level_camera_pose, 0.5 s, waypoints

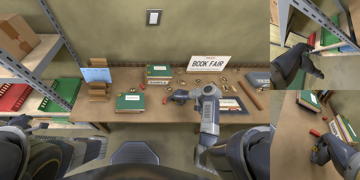R 277 627 315, 0 100 0, -86 0 51, 9, tips 17 28 107, 18 62 109, 6 43 74, -10 40 66, -21 39 60. L -543 542 124, -34 94 -6, 51 13 -85, 96, tips 15 12 123, 21 -106 124, 4 -106 125, -13 -107 122, -28 -104 102. Base. Head 0 56. Camera 627, 0 83 56, 100 0 0
R569657329500600500414500551009t500500500i500500500m500500500r500500500l500500500 L364636281466594494551513415096t500500500i500500500m500500500r500500500l500500500 B500500500 E500500

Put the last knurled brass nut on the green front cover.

R569655329499600500414499551000t501505497i501494496m500500497r500500497l501500497 E500499
